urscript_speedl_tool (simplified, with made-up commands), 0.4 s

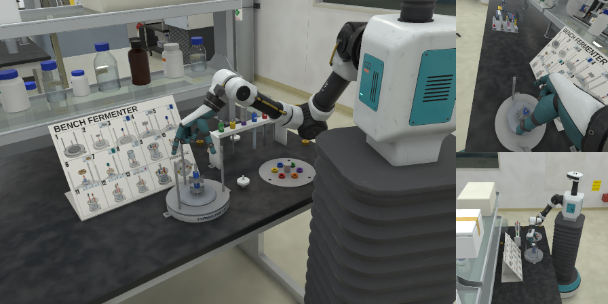R -120 522 1012, 0 93 -37, -100 0 1, 71, tips 16 -11 123, 15 105 124, 6 43 74, -10 40 66, -21 39 60. Base. Camera 710, -2 46 89, 100 4 0

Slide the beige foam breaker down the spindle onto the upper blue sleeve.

speedl(in_tool([-0.005, 0.006, -0.049, 0.01, -0.11, -0.04]), a=5)
rq_move(106)
set_thumb([0.001, 0.028, 0.005])
set_index([0.000, -0.041, 0.005])
set_middle([0.000, 0.000, 0.000])
set_ring([0.000, 0.000, 0.000])
set_little([0.000, 0.000, 0.000])
set_base([0.000, 0.000, 0.000])
